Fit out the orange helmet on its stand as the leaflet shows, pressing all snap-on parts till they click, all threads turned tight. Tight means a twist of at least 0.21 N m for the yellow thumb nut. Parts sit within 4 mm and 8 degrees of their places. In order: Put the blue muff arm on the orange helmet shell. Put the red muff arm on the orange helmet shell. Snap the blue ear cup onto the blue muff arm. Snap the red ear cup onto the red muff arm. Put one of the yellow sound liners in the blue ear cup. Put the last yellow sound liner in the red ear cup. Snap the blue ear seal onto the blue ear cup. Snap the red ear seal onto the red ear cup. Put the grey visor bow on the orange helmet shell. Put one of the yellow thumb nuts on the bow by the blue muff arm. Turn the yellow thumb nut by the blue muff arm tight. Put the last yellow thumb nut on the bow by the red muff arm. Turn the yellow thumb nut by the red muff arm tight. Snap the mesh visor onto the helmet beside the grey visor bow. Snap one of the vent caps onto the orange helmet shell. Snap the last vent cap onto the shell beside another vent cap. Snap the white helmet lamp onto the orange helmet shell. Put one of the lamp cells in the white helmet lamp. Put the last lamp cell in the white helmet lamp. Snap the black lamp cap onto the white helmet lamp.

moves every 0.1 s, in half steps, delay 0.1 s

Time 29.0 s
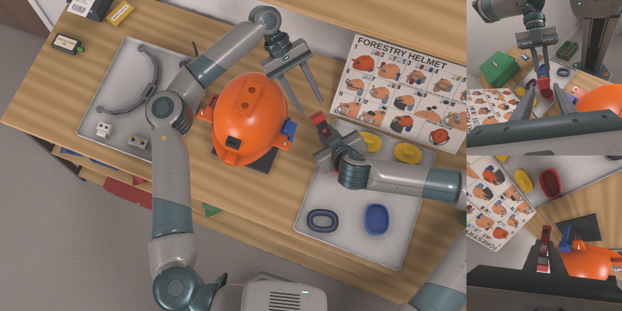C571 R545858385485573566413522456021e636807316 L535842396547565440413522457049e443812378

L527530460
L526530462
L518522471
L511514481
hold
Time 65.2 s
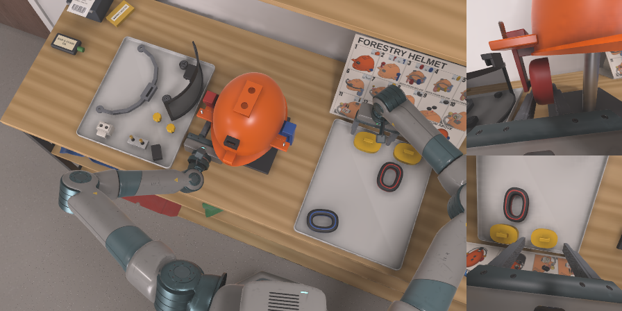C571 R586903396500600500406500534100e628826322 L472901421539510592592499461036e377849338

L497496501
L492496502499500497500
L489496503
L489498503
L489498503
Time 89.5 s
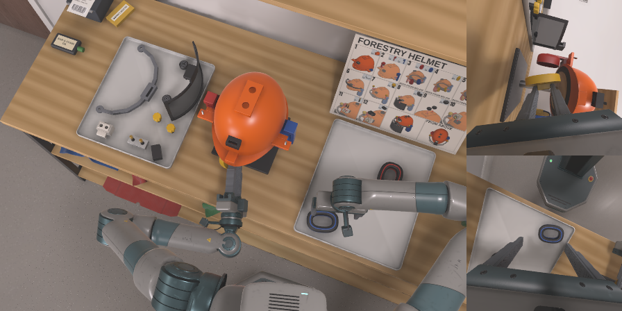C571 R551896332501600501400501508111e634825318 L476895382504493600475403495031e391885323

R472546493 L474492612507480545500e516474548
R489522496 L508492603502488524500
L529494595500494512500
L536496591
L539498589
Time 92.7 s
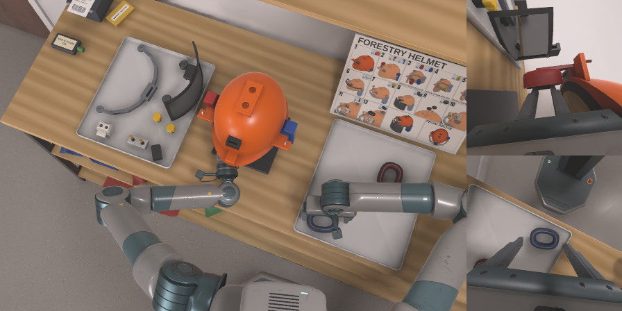C571 R547902332500600500400500507111e631830320 L472893416497491600496400491031e393877335

hold
L498498499501500498500
hold
hold
hold
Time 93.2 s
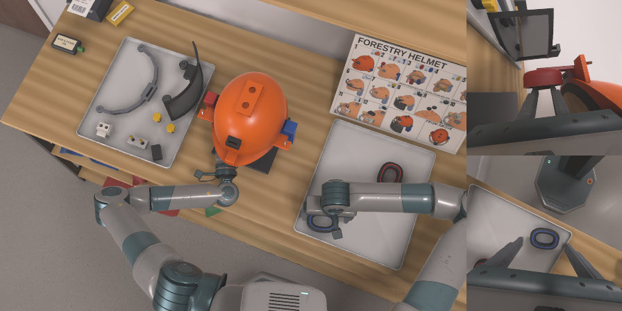C571 R547902332500600500400500507111e631830319 L471893417497491600496401491031e393877334

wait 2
R499532502500502500500 L501498498500500500511
R498564503
R497584501
R500580500500502500500 L501496498
R501556498
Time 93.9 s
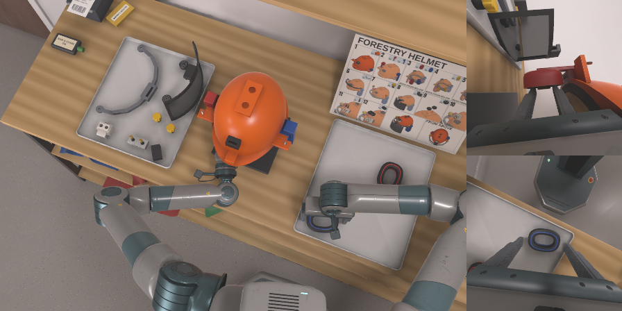C571 R547911332500600500400500508111e630837319 L471893417497491600496401491042e393877334

R501532498
hold
hold
hold
R501500498500500500483
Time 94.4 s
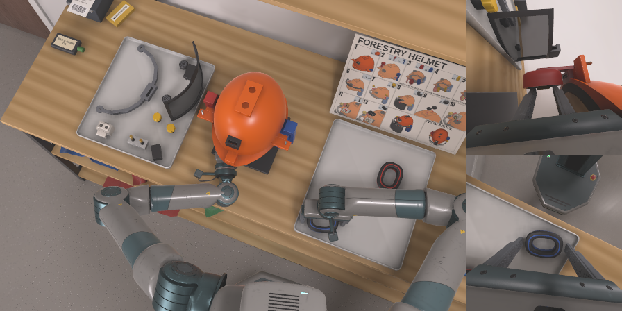C571 R547917332500600500400500509111e630840318 L471892417497491600496401491042e392877334

hold
hold
R499498497502500501496
hold
hold
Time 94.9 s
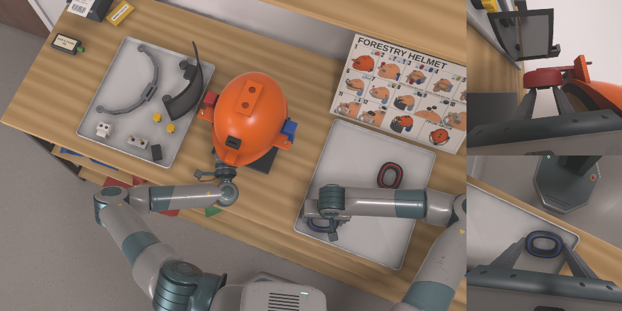C571 R547917332500600500400500509096e630840318 L471893417497491600496401491042e392877334

R501498498500500500500
hold
hold
hold
L515504486
L526508474e521516503
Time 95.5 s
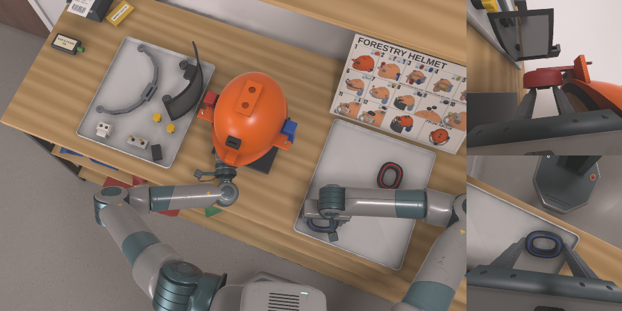C571 R547917332500600500400500509096e630840318 L471893417497491600496401491042e393877334

L518508455
R502496497 L500504443
R502478497 L485500434
R504458493500502500500 L476500429
R524454477499510497500 L475500419498502496500
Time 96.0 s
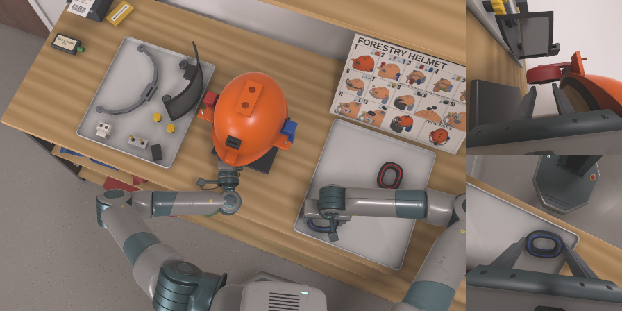C571 R547915332500600500400500509096e630839318 L473894408497491600496400491042e392879331

R551464458498520492500 L482502410493506492500e468496468
R589484436496528486500 L518510395485512482500e483510470
R621496424496534482500 L558516386481518473484e508530474
R645500426497538477500e586478420 L605522392475522467500e544554483
R660496441498538476500e590470411 L639524409472524464500e573570493
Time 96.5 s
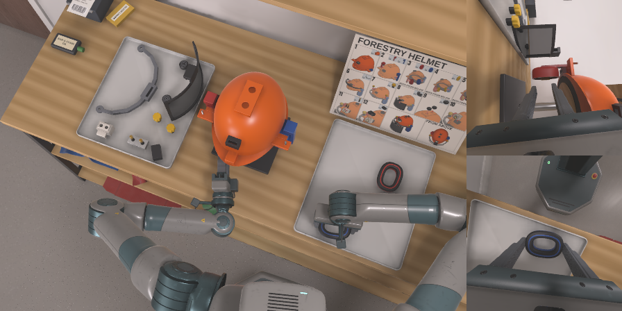C571 R561910323507600499403507524096e641835309 L475896389504499600486401500026e390883325

R666486470498538476500 L662524429471524463500e598574502
R667476500499538477500 L672524443469524462500e611572510
R659464532499536481500 L679522456464524459500e617562516
R649454557500532484500 L680516466457526458500e618548523
R636446581502528488500 L681508476449526455500e616534531
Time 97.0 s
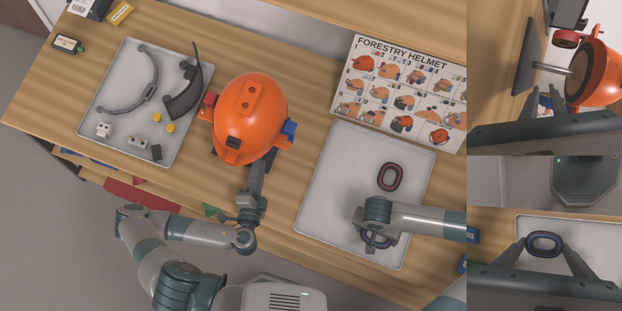C571 R592907322520598494414520547096e657826292 L506901377521516596462410523026e411896327

R625442596504526493500 L678500481441526453500e614520539
R612438611506524497500 L674488486432524454500e618506548
R598438620506524501500 L669476485425520458500e624496554
R579438629507522508500 L665460481422516463500e640488556
R554438636507522516500 L661450471422510467500e659482553
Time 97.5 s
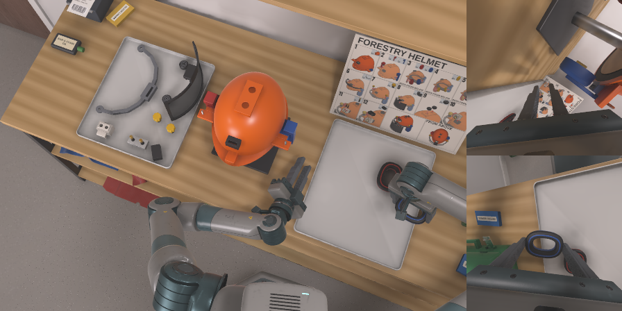C571 R615896342521597492424522562096e660817288 L541901375543543579445443561026e435899336

R498450630507522525500 L660442462425506474500
R441464616508522530500 L656436455431504479500
R389484582508520530500 L652432450440502484500
R363500551507518525500 L640432451447500488500
R366508525504516518500 L622440454459500491500
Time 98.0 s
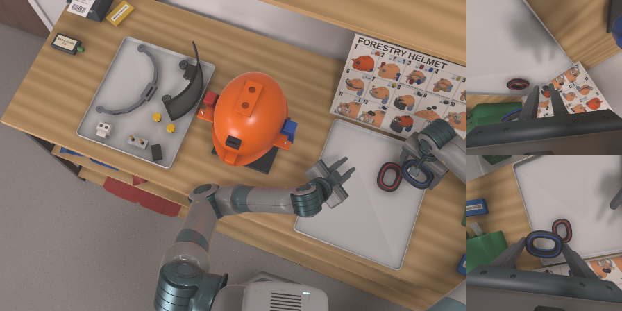C571 R610889364504600494432507573096e653817299 L572890369554566552441486580026e470894342

R385512508501512510500 L600450462469500494500
R421508501 L565466475481500496500
R454504499501504503500
R480500498 L513490493497500498500
hold
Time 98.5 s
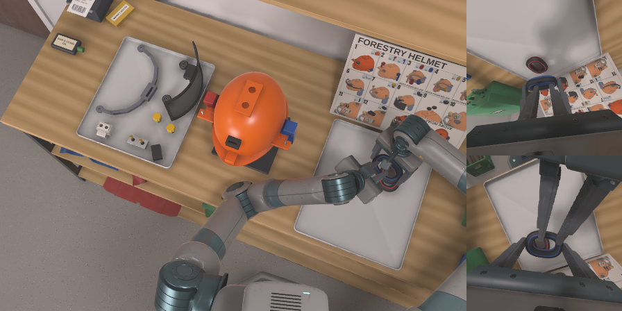C571 R592891366498600495436503577096e648820304 L588882364557572540441502580026e486889341

L499496497
hold
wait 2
R496498500 L496498500
L495498502
R496496500
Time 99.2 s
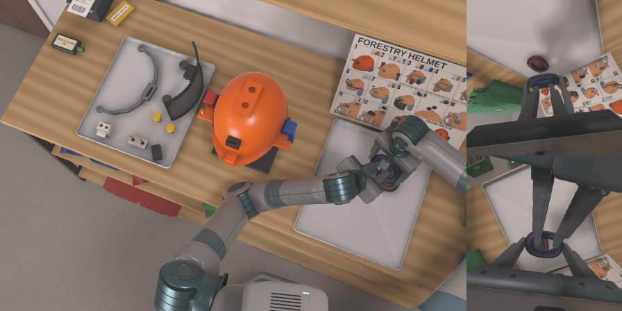C571 R592891366497600495437502577096e648820305 L588882363557572540441502580026e486889341

R496496500 L496498500
hold
hold
hold
L510514506
L523528513
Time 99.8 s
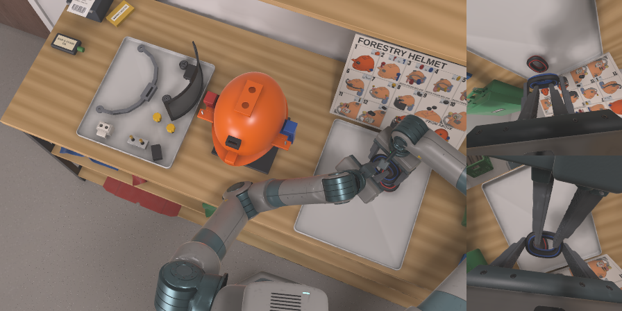C571 R592891366497600495437502577096e648820305 L588882364557572540441502580026e486890341

L531538518499500502500
L530536519
L520524514
L509514508
hold
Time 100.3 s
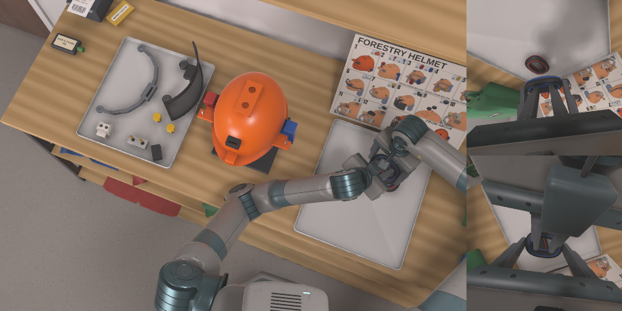C571 R592891366497600495437502577096e648820305 L593889367556573539441502580026e487890340

L500500500501500498514
hold
L500500500
hold
L498500499500500500500
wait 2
R497496498500500500515
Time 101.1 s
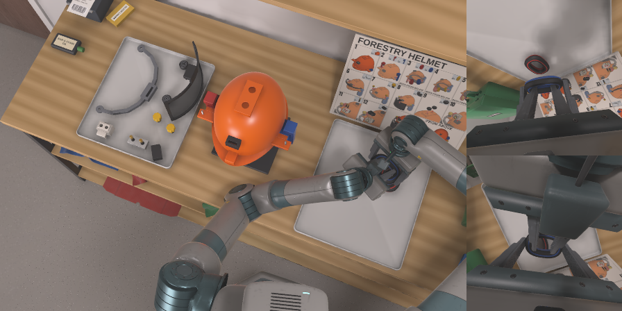C571 R592891366497600495437502577096e648820305 L593889367556572540440502580034e487890339

hold
hold
hold
R498496499
R498478499
R500456500
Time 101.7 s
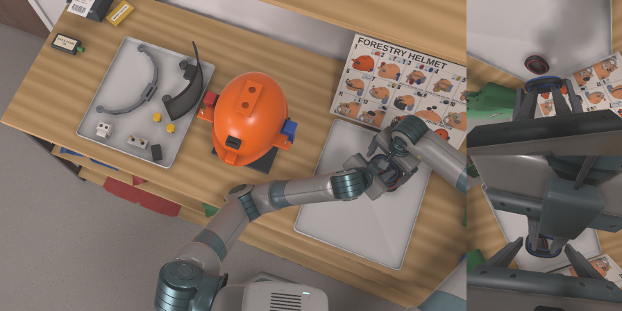C571 R592891366497600495437502577111e648820305 L593889367556572540440502580034e487890339

R499438502
R502432501500502500500 L491496500
R515434494500514496500e505460496 L456496509498502499500e462502515
R533446482499532490500e512462484 L414496518494504499500e424508524
R562472464498560483500e525474468 L371500521487508499500
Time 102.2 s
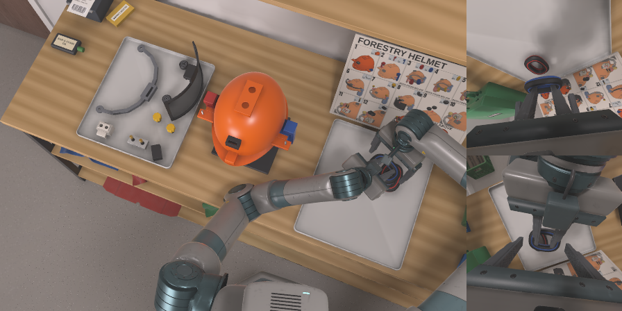C571 R593880366498600495440503580111e649813304 L591889368557572539441503581034e482891341

R581508449498582478500e535490453 L344508513480510498500
R580554449503600479500 L335522496473504487500
R559592460506608485500 L335532478466494474500
R522606489509604496500 L347538466462480458500e311580404
R493602517511596504500 L361538461459466447500e313584364
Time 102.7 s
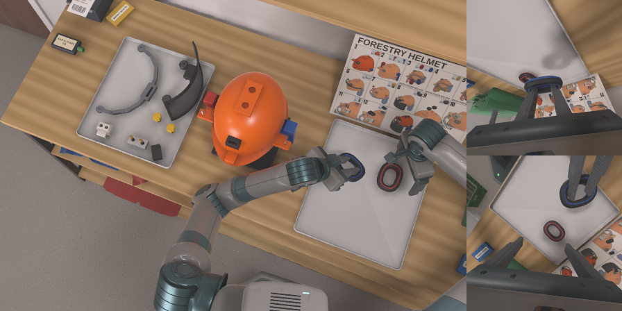C571 R606887359506600495494506600111e655816296 L562893368564572527443520580034e452900336

R471582539511580509500 L373536460457458439500e323580329
R465560549509562508500 L381532463454456435500e339570301
R467540546508544507500 L383526468454456431500
R478522531 L380520476452456427500
R487510515503512502500 L377512486450458421500
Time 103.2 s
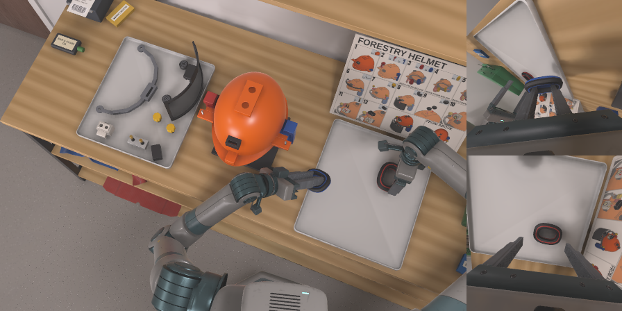C571 R602901366500600499540501592111e652824299 L538899361582549528444565552034e421913299

L376502499452462422500
L378494513454468423500e388464356
L383486528458474428500e407460399
L391482542462478433500e457480418
L400476556468482438500e512508433
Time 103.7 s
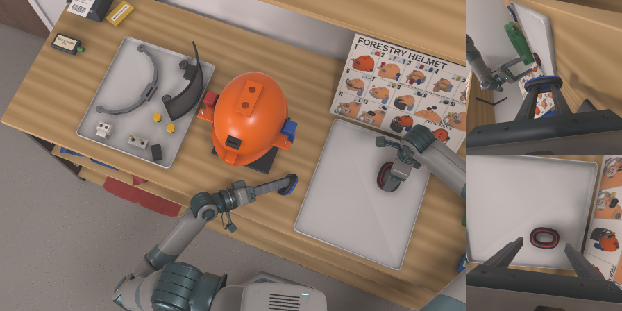C571 R601901367500600500543500590111e652825300 L516899361592515536478596517034e400908271

L411470581475488447500e547526469
L430468600483492456500e557528516
L462474612491494472500
L497484611495496484500
L522490604
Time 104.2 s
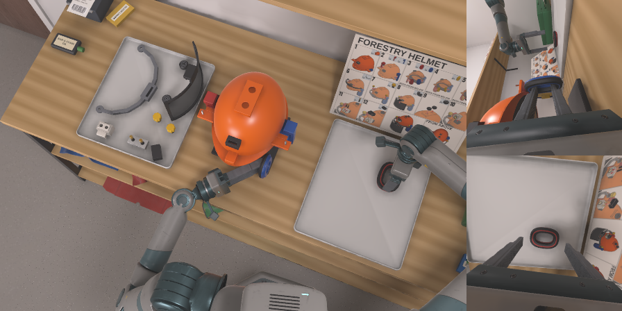C571 R601902367500600500543500590111e652824300 L501895378590492542508600503035e408912274

L534494598
L537496592
L535498584
L527498559
L514498533
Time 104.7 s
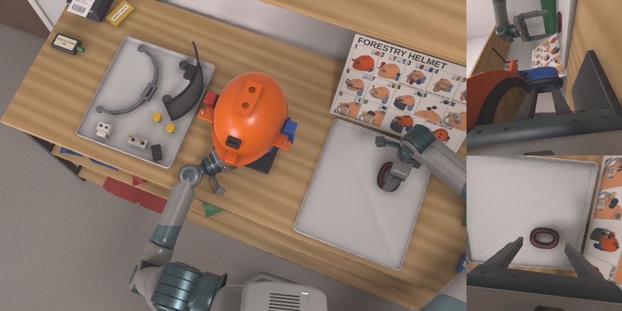C571 R601902367500600500543500590111e652824300 L507894397590490542510599503035e416914291

R499498497
hold
hold
hold
hold
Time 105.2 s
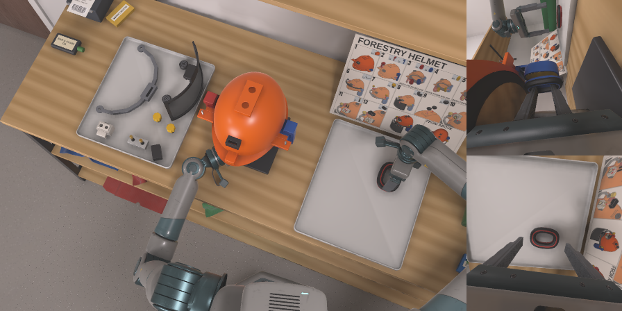C571 R601902367500600500543500590111e652824300 L509894399590491543509600502035e417913292

hold
R501498498 L502498497
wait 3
L501498498500500500511
L503496499
L505492498499502497500
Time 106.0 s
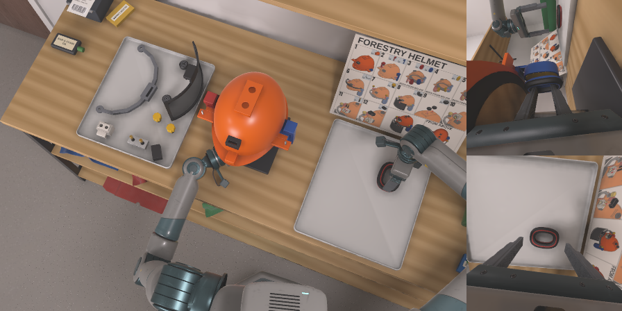C571 R601902367500600500543500590111e652824300 L509894399590491543509600502035e417913292

L509492496
L513494493
L514494492
L514494492
L514496492
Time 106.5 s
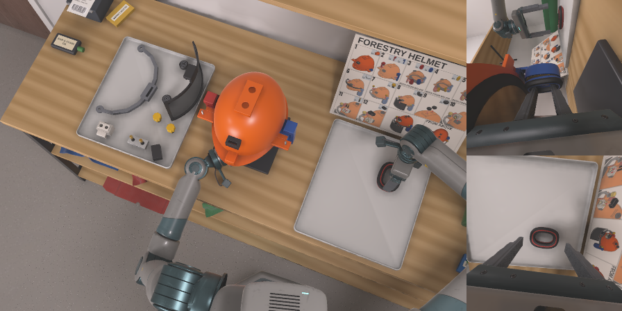C571 R601902367500600500543500590111e652824300 L511893399590490542510599502035e418914293

L514498492499500497500
L514498492498500496500
L514498492498500495500
L514498492498500495500
L517498491498500495500
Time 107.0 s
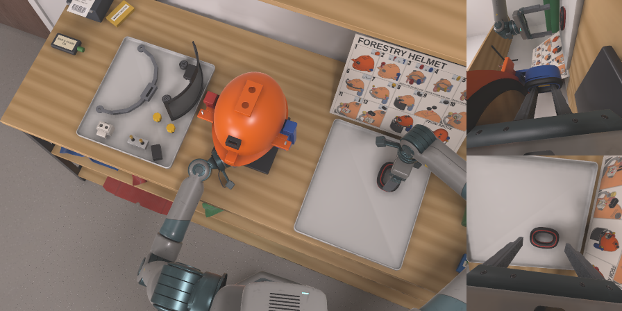C571 R601902367500600500543500590111e652824300 L514893398590488542513599501035e420915292

L516496493498500495500
L517492491497500494500
L517490491497500494500
L518488489495502493500
L518488489496502491500
